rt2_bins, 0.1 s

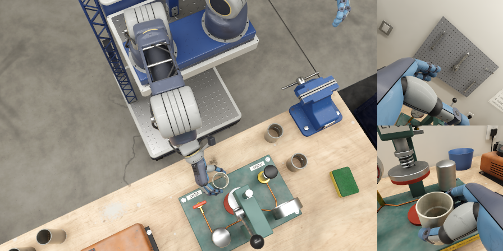R 672 -110 95, 53 63 -57, 77 -64 0, 47, tips 13 9 104, 18 67 105, 3 69 105, -11 68 102. L 465 192 590, 43 -90 1, -90 -43 0, 81, tips 13 10 103, 18 -89 104, 3 -89 105, -11 -90 102. Camera 778 -270 1222, -28 12 -95, 43 90 -1

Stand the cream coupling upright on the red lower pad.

0 132 129 128 128 128 128 155 128 128 128 128 128 128 128 128 128 128 128 128 128 128 128 128 128 128 0 128 128 128 128 128 128 128 128 128 128 128 128
